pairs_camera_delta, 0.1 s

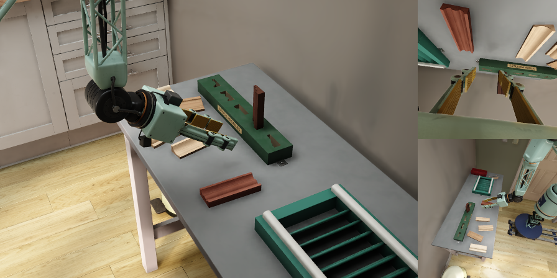R 30 -13 1417, 75 22 63, -44 -54 72, 73. Camera 968, -2 -80 -60

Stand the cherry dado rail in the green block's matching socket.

position x=-3 y=+50 z=-32 rotation rx=-5.0 ry=-5.2 rz=+8.2
